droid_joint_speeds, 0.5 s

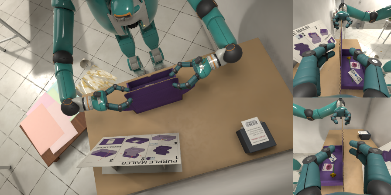R joints 59 36 -15 62 114 -82 18, 579 -106 288, 2 96 -27, 100 -1 4, 36, tips 0 -27 146, 12 26 146, -12 26 147. L joints 59 32 -9 60 109 -87 17, 579 104 292, 0 -97 -26, -100 1 -5, 35, tips 0 27 146, 12 -26 146, -12 -26 146. Torso joints 482. Base. Camera 894 31 1022, -35 -8 -93, 27 95 -18

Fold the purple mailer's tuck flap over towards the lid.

[0.00, 0.00, 0.00, 0.00, 0.00, 0.00, 0.00, 0.86, 0.000, 0.016, 0.000, 0.000, -0.012, 0.000, 0.000, -0.016, 0.000, 0.00, 0.00, 0.00, 0.00, 0.00, 0.00, 0.00, 0.85, 0.000, -0.016, 0.000, 0.000, 0.012, 0.000, 0.000, 0.012, 0.000, 0.000, 0.000, 0.000, 0.000]
